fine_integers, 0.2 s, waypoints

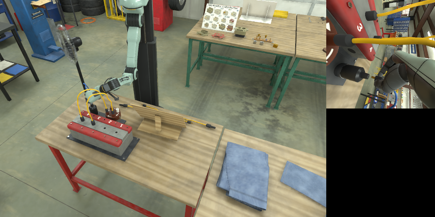R 596 -263 181, -53 -58 -62, 74 -67 -1, 4, tips 22 40 148, 21 71 150, 8 55 75, -14 52 67. Base. Camera 1749 381 1186, -73 -8 -67, -9 100 -2
59559,-26314,18135,23318,10344,-11356,396,2204,3959,14841,2134,7071,14974,806,5460,7513,-1354,5160,6700,0,0,0

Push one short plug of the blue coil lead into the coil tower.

59543,-26335,17860,23136,10294,-11647,0,2178,5528,14338,2438,5440,14378,803,5466,7537,-1356,5156,6710,-1,0,-4
